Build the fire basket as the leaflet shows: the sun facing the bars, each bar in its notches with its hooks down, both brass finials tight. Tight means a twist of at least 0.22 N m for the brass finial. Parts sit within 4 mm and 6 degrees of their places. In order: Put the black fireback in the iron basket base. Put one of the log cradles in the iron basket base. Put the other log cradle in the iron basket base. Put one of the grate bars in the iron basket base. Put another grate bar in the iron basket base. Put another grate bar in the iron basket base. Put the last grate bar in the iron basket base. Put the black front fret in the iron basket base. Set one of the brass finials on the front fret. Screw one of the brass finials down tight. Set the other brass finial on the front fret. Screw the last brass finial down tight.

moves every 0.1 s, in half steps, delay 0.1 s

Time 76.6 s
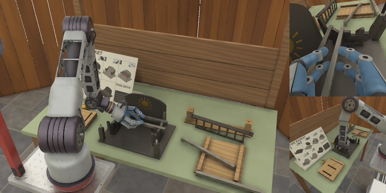C536 R486742530584553489480513403020t519472646i518508647m482501641r482477647e432615525

hold
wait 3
Rm500508505r500494500
Rm500510506r500491500
Rm500513506r500489500
Rm500509505r500489500
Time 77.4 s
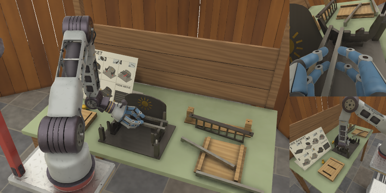C536 R486742530584553489480512403020t519472646i518508647m482505644r482475647e432615525

Rm500501501
Rm500496499r500491501
R501500504r500493501
Rr500494502
Rr500496502
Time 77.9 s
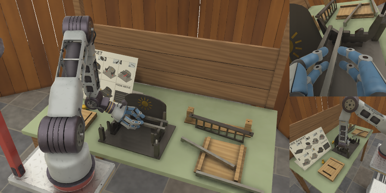C536 R486742530584553489480512403020t519472646i518508647m482509647r482472647e432615525

R501500504500500500500r500497502
Rr500498501
Rr500499500
R500498502r500500498
R500482500r500500497
R502462498r500498497
R514438488
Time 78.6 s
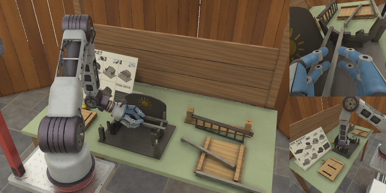C536 R486739530584553490481512403020t519472646i518508647m482508646r482474646e432614524

R529424475r500498500
R554432449502500502500r500499502
R576454428501502504500
R591476415501502504500
R593490413501500504500
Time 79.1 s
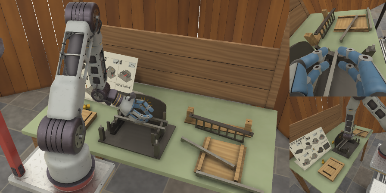C536 R499724518583555490479513403020t519472646i518508647m482508646r482472647e441597511

R595498412503500505500
R595500412
R595498414501502504500
R593498413501500504500
R593498411503500505500
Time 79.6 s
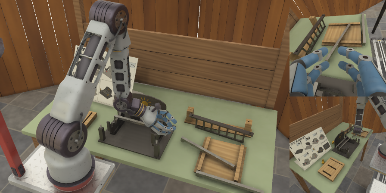C536 R524723495580559490478513403020t519472646i518508647m482508646r482472647e467593497

R593500413503500505500
R593500413
R595500414502500502500
R593500411503502505500
R593498411503502505500
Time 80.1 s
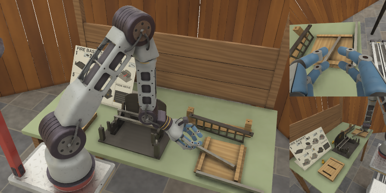C536 R549724471578562491478515404020t519472646i518508647m482508646r482472647e488591473

R591504415501500504500
R588512418501500504500
R583528424501500504500
R574544430501500504500
R556562449
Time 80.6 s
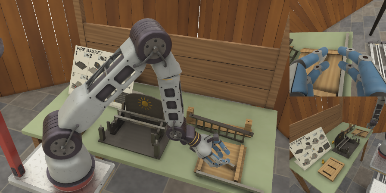C536 R572728450575566492476515404020t519472646i518508647m482508646r482472647e501594451

R537568466502500500500
R517560485
R505542493
R500522500
hold
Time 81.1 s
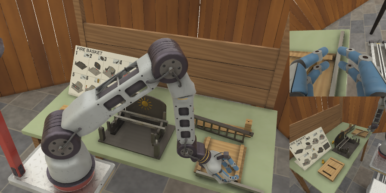C536 R579742443574566493476516404020t519472646i518508647m482508646r482472647e513608445

hold
R500500500
R500502500
R500512500
R502526500
R504538501500500502500
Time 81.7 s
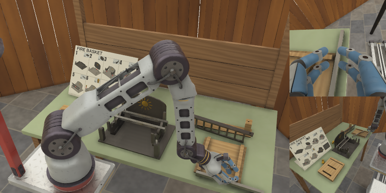C536 R579744443575566493476516404020t519472646i518508647m482508646r482472647e514609445

R506544499
R506538499
R504526499
R502512500
hold
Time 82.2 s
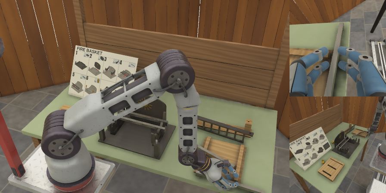C536 R580753443574567492476516404020t519472646i518508647m482508646r482472647e519618446

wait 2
Rm500488493r500509501
Rm500483491r500518495
Rm500484491r500518495
Rm500484490r500518494
hold
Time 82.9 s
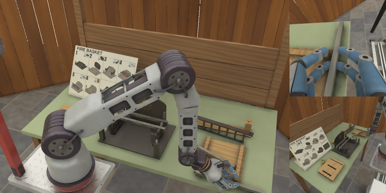C536 R580754443574567492476516404020t519472646i518508647m482502642r482477647e519618446

hold
Rm500485491
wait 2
R500480500
R498456502
R495424505
R485404514
R462396528
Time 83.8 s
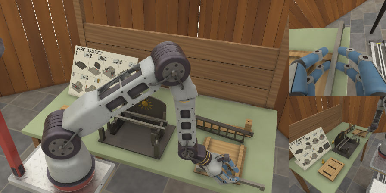C536 R579743444574567492476516404020t519472646i518508647m482502642r482477647e515611446

R441402546
R422422563
R410444573
R402468580
R401480584
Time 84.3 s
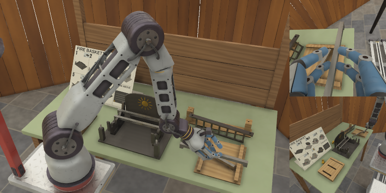C536 R561722459574567492476516404020t519472646i518508647m482502642r482478647e495590455

R401492586502500500500
R403496588
R402500590
R402500590
R401498588500498500500
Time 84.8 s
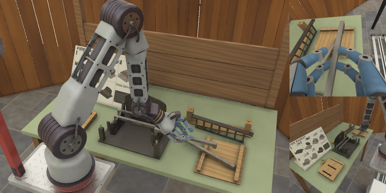C536 R535721482574567493476516404020t519472646i518508647m482502642r482478647e479586475

R400500583
R396500581
R395500576
R391500574
R394504570
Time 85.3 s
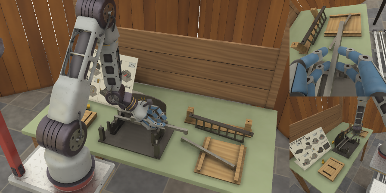C536 R507721503575566493477516404020t519472646i518508647m482502642r482478647e457586494

R403514566
R414528562
R432546549
R453558534
R476554520
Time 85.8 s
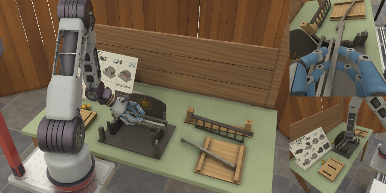C536 R485729519575566493477516404020t519472646i518508647m482502642r482478647e436592507

R490540508
R496520501
hold
R500498500
hold
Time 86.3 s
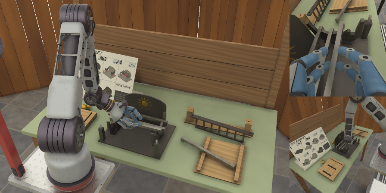C536 R482736521575566493477516404020t519472646i518508647m482502642r482478647e434600515

hold
hold
R500500500
R500506500502498500500
R500510500502496502500
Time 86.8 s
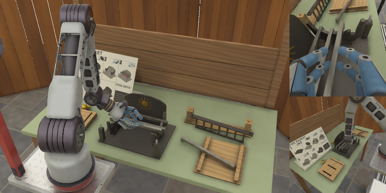C536 R482736520574566493477516404020t519472646i518508647m482502642r482478647e434600515

R502510500
R502508500502498502500
R500508500
R500508500
R500510500
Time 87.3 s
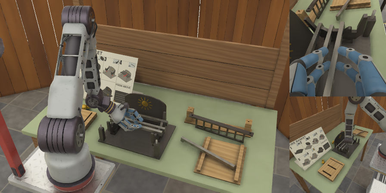C536 R483739520574568496479517404020t519472646i518508647m482502642r482478647e436602516

R500510500
R500510500
R500510500
R498510500
R498506500
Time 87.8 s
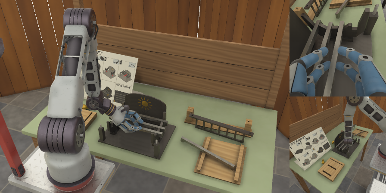C536 R483743521574568496479517404020t519472646i518508647m482502642r482478647e436605519

R500498500
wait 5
Rm500487492r500516495
R498500500m500494497r500507498
Rm500500501r500500501
R500500500t500499500i500501500m500501500r500499500
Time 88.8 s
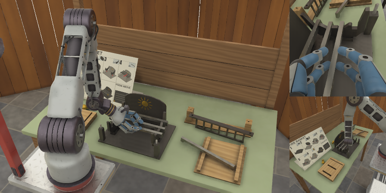C536 R483743521574568496479517404020t519472646i518508647m482502642r482477647e436606519

hold
R500498500t500498500i500502500m500501499r500500499
R500482500t500497500i500503500m500502500r500499500
R502462498t500495500i500507500m500508501r500495499
R515438495498504502500i500509500m500514503
R535424488496508501500t500499500i500511500m500517503r500498499
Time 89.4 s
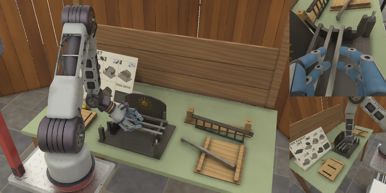C536 R483737520573568496479517404028t519468646i518512647m482507643r482473647e436602516

R569434476493516505500t500501500i500512500m500516503
R599454467491522506500t500502500i500510500m500511502
R617476462489528506500t500503500m500507501r500501500
R619488461489528506500t500503500
R621498461488528508500t500503500
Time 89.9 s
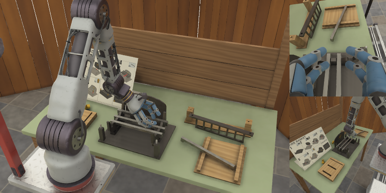C536 R506724512567570477461508408041t519469646i518526647m482526647r482472646e450590501

R619498459488528508500t500503500
R619500459487528506500
R621500459487528506500
R621502461489528506500
R617506460489526506500
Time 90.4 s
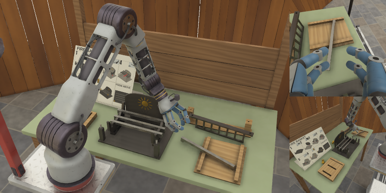C536 R538724501553571454438495422038t519473646i518527647m482527647r482473646e473596495

R613518461489524506500
R604532466491524506500
R580550472493518503500
R554562481494512501500
R528556491
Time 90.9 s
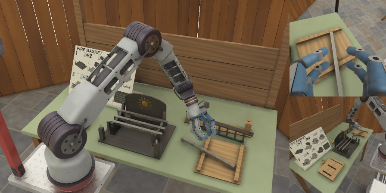C536 R563732491538569438424485437038t519473646i518527647m482527647r482473646e494612492

R513540496
R502518498500500500500
R500508500
hold
hold
Rt500516501i500501500m500501500r500508502
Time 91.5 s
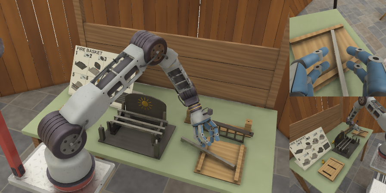C536 R566740490536568437423484439038t519473646i518527647m482527647r482473646e499621494

hold
Rt500517500r500508502
Rt500508499r500511500
Rr500512498
Rr500511498
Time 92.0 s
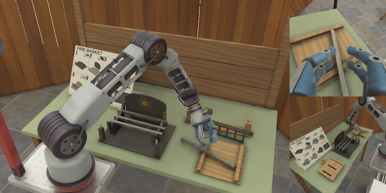C536 R566740490536568437423484438021t519491647i518528647m482528647r482481648e499621494

hold
hold
hold
R502514498
R505528497
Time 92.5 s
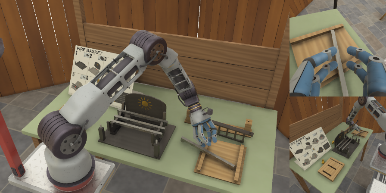C536 R566740490536568437423484438020t519492647i518528647m482528647r482492646e499621494

R505540495
R505546495500500498500
R505540495
R503528494
R501514496
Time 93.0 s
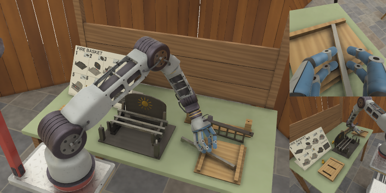C536 R567749489537568437423484439020t519492647i518528647m482528647r482492646e502629495

hold
hold
Rr500508495
R500500500r500515492
Rr500517491
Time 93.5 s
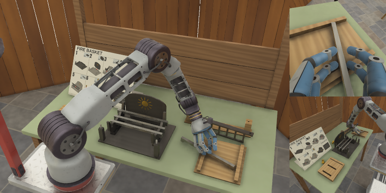C536 R567751489537568437423484438020t519492647i518528647m482528646r482496644e503630495

Rm500492502r500516490
Rm500490501r500515490
Rr500515489
Rr500515489
hold
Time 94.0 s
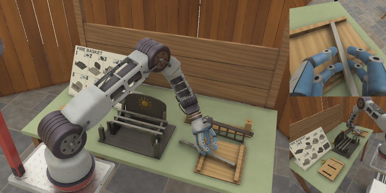C536 R567751489537568437423484438020t519492647i518528647m482529649r482505639e502630495

hold
R498482498r500513490
R498456500500498500500m500488498
R489420502502488502500m500486497r500510493
R477402506503476507500m500492499r500507495
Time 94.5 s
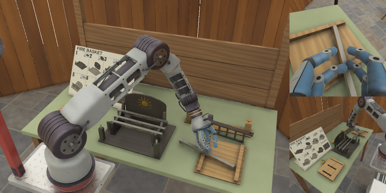C536 R567745489538568437424484437020t519492647i518528647m482523648r482515632e501626494

R458406509501458516500
R455434510499456518500
R473468505500474512500
Rr500502498
hold
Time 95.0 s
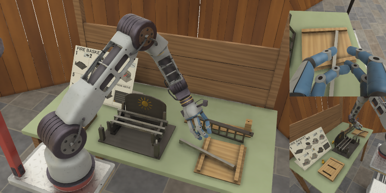C536 R559728491546573450446478419020t519492647i518528647m482522649r482518630e490603488

hold
R500480498500492500500t500493500i500487500m500493498r500471516
R501464496500480500500t500490500i500491500m500496498r500464517
R504474491495462503500t500489500i500494500m500499498r500465515
R508496487490444510500
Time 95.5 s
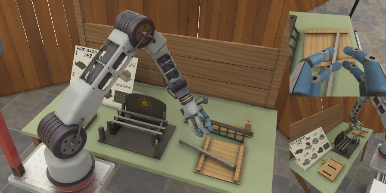C536 R559724491549573453452478415018t519487647i518520647m482518648r482500641e488600486

R511506486489434514500
R508510487489432516500
R508512487491430517500
R508512487491430519500
R509510485491432519500
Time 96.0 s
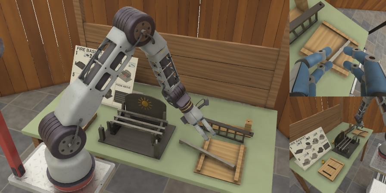C536 R562725488560578482515466407024t519480647i518520647m482520647r482480647e488593477

R510512488489432518500
R511510486489430518500
R512510488487430518500
R514510488488432520500
R514510488488434520500
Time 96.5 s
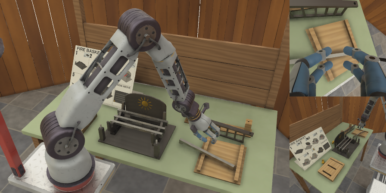C536 R564729485549587507572465440024t519480647i518520647m482520647r482480647e492591464

R510508488493444517500
R507506493496456511500
R509504496500460510500
R509506496499456508500
R509508494493444507500
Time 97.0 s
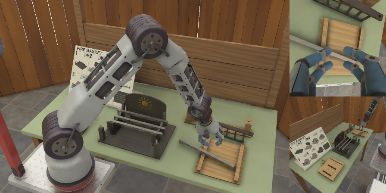C536 R566731483530593521595473481024t519480647i518520647m482520647r482480647e498593456

R510510492486434508500
R512510490482432507500
R512510492479434506500
R509508496475434506500
R509514496475436506500
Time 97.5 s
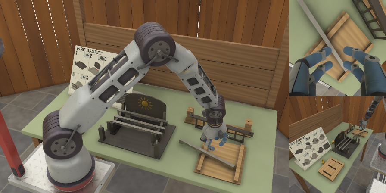C536 R568733481512598519589481542024t519480647i518520647m482520647r482480647e503598454

R511524494474440508500
R509532496476450508500
R504536499485470505500
R502530500491488503500
R500518500498496502500
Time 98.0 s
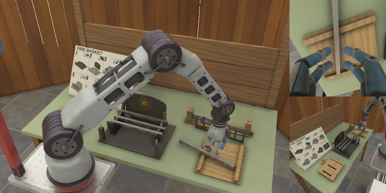C536 R570740480501600504564497576024t519480647i518520647m482520647r482480647e509607459

hold
hold
hold
R500512500
R500526500
R502540498
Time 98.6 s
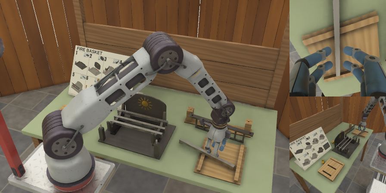C536 R570742480500600503563498578024t519480647i518520647m482520647r482480647e510609459

R502544498
R500540500498500502500
R498526500
R500512500
R500504500
